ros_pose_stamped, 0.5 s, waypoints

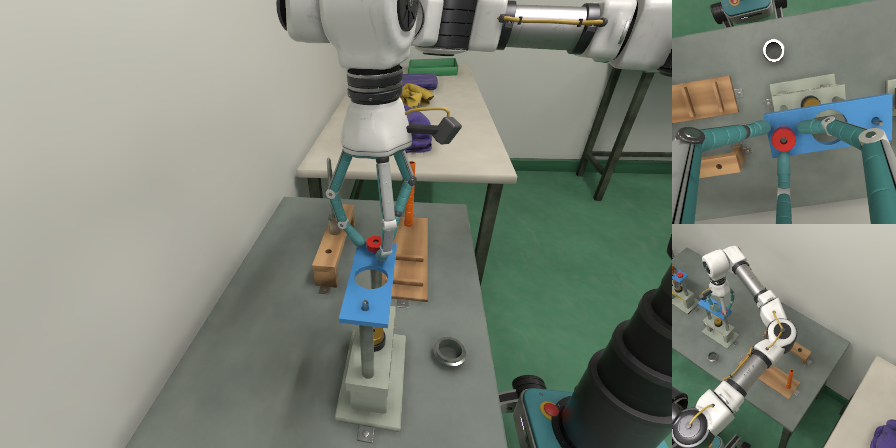R 518 82 247, 0 0 -100, 67 74 0, 36, tips 0 -24 200, 21 12 199, -21 12 200. Base. Camera 489 481 560, 17 -80 -57, -98 -16 -7
pose: {position: {x: 0.5177, y: 0.0824, z: 0.2474}, orientation: {x: -0.361, y: -0.933, z: -0.001, w: 0.001}}
gripper: {position: 0.0359}
thumb: {thumb_x: 0.0000, thumb_y: -0.0244, thumb_z: 0.1998}
index: {index_x: 0.0211, index_y: 0.0119, index_z: 0.1992}
middle: {middle_x: -0.0212, middle_y: 0.0120, middle_z: 0.1996}
base: {forward: 0.0000, left: 0.0000, turn_left: 0.000}

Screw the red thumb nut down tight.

pose: {position: {x: 0.5179, y: 0.0818, z: 0.2476}, orientation: {x: -0.312, y: -0.950, z: 0.002, w: 0.000}}
gripper: {position: 0.0297}
thumb: {thumb_x: 0.0000, thumb_y: -0.0184, thumb_z: 0.1998}
index: {index_x: 0.0171, index_y: 0.0099, index_z: 0.1992}
middle: {middle_x: -0.0162, middle_y: 0.0090, middle_z: 0.1996}
base: {forward: 0.0000, left: 0.0009, turn_left: 0.000}
